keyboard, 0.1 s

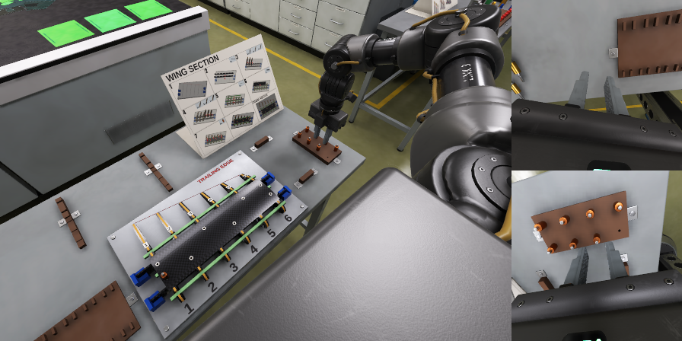R 225 595 606, 0 100 0, 67 0 -74, 28. L -550 546 -109, 0 100 0, 93 0 38, 26. Base. Camera 1519, 0 79 61, 100 0 0

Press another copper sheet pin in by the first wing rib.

R> f10
